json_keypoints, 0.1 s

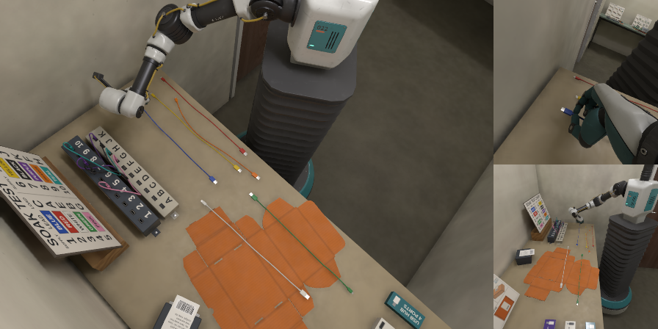R 116 -620 866, -19 -26 -95, -81 59 0, 0, tips 18 38 106, 19 52 108, 7 44 66, -10 41 59, -21 40 53. Base. Camera 834 -199 2041, -41 4 -91, -15 98 11
{"arm": {"points": [138.7, -588.1, 979.8, 123.9, -625.5, 866.2, 107.7, -613.7, 866.2], "thumb": [17.8, 37.7, 106.0], "index": [19.2, 52.0, 107.9], "middle": [6.7, 44.1, 66.3], "ring": [-10.3, 41.0, 58.7], "little": [-21.5, 40.5, 53.2]}, "base": [0.0, 0.0, 0.000]}

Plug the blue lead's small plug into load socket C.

{"arm": {"points": [138.4, -589.0, 989.0, 123.5, -625.9, 875.4, 107.4, -614.1, 875.4], "thumb": [17.8, 41.1, 104.9], "index": [20.0, 48.5, 105.9], "middle": [6.7, 44.3, 66.4], "ring": [-10.1, 41.9, 58.8], "little": [-21.0, 39.9, 53.6]}}
